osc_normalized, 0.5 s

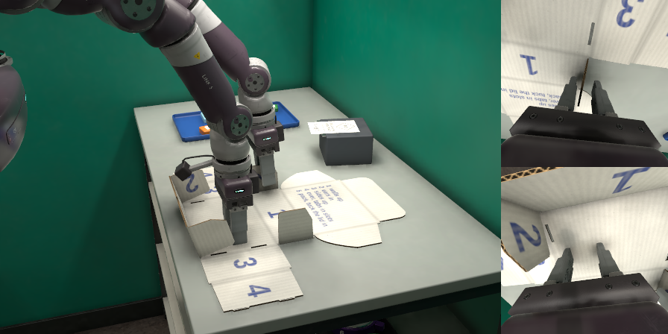R 486 -53 15, 0 0 -100, -2 100 0, 46. L 594 106 38, 9 1 -100, 0 100 1, 30. Base. Camera 291 -958 585, 22 88 -43, 96 -26 -4

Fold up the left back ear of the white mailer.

[0.000, 0.000, 0.000, 0.000, 0.000, 0.000, 0.02, 0.037, 0.006, 0.000, 0.001, -0.005, 0.000, 0.55, 0.000, 0.000, 0.000]
